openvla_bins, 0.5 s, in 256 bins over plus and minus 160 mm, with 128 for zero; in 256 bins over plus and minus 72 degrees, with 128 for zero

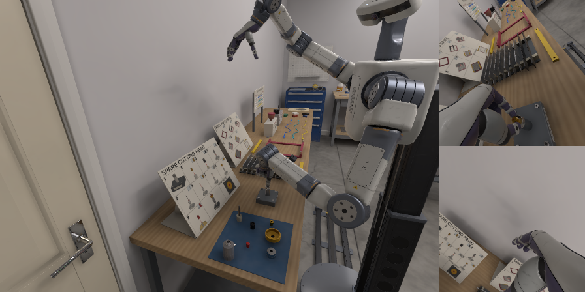R 100 -382 899, 5 93 37, -93 -9 37, 96, tips 15 -12 123, 21 106 124, 4 106 125, -13 107 122, -28 104 102. L 229 177 991, 6 93 37, -11 37 -92, 1, tips 15 -36 124, 16 -60 126, 7 -45 63, -10 -43 56, -22 -41 51. Camera 630, -5 -93 -37

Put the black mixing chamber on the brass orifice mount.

128 128 128 128 128 128 255 128 128 128 128 128 128 128 128 128 128 128 128 128 128 128 115 122 100 128 125 127 49 128 139 128 127 118 128 128 128 132 128 129 132 128 129 131
